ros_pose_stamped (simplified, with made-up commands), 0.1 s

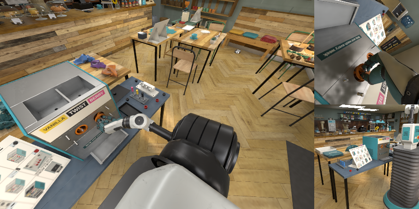R 458 -149 961, 100 1 0, -1 97 -24, 12, tips 15 34 124, 23 60 126, 6 61 126, -10 40 66, -21 39 59. Base. Head -54 49. Camera 50 -67 1455, 36 -53 -76, -81 -58 2
pose: {position: {x: 0.4584, y: -0.1488, z: 0.9607}, orientation: {x: -0.088, y: 0.702, z: -0.083, w: 0.702}}
gripper: {position: 0.0118}
thumb: {thumb_x: 0.0150, thumb_y: 0.0337, thumb_z: 0.1243}
index: {index_x: 0.0234, index_y: 0.0604, index_z: 0.1256}
middle: {middle_x: 0.0057, middle_y: 0.0605, middle_z: 0.1258}
ring: {ring_x: -0.0098, ring_y: 0.0402, ring_z: 0.0660}
little: {little_x: -0.0212, little_y: 0.0393, little_z: 0.0594}
base: {forward: 0.0000, left: 0.0000, turn_left: 0.000}
head: {pan: -0.948, tilt: 0.851}

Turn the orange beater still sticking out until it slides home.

pose: {position: {x: 0.4598, y: -0.1488, z: 0.9605}, orientation: {x: -0.088, y: 0.702, z: -0.082, w: 0.702}}
gripper: {position: 0.0127}
thumb: {thumb_x: 0.0151, thumb_y: 0.0328, thumb_z: 0.1251}
index: {index_x: 0.0236, index_y: 0.0608, index_z: 0.1252}
middle: {middle_x: 0.0067, middle_y: 0.0605, middle_z: 0.1258}
ring: {ring_x: -0.0099, ring_y: 0.0404, ring_z: 0.0662}
little: {little_x: -0.0209, little_y: 0.0395, little_z: 0.0594}
base: {forward: 0.0000, left: 0.0001, turn_left: 0.000}
